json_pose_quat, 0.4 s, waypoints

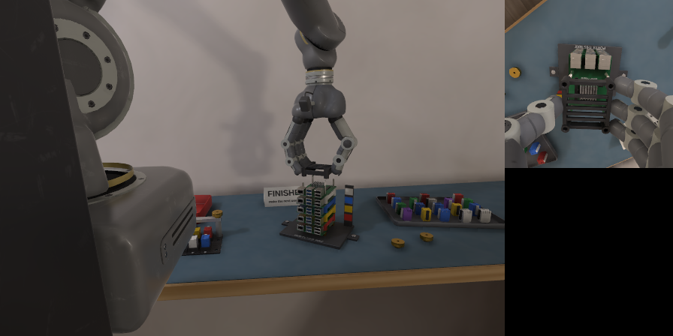R 444 -314 168, -1 0 -100, 51 86 0, 54, tips 0 -42 176, 30 37 178, 0 35 178, -30 38 178. Base. Camera -194 -197 310, 97 5 -23, 5 -100 -4
{"arm": {"position": [0.444, -0.314, 0.168], "rotation": [0.004, -0.262, -0.965, 0.000], "gripper": 0.054, "thumb": [0.000, -0.042, 0.176], "index": [0.030, 0.037, 0.178], "middle": [0.000, 0.035, 0.178], "ring": [-0.030, 0.038, 0.178]}, "base": [0.000, 0.000, 0.000]}

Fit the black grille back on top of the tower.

{"arm": {"position": [0.444, -0.313, 0.165], "rotation": [0.010, -0.264, -0.964, -0.003], "gripper": 0.039, "thumb": [0.000, -0.032, 0.174], "index": [0.030, 0.032, 0.177], "middle": [0.000, 0.030, 0.177], "ring": [-0.030, 0.034, 0.178]}}
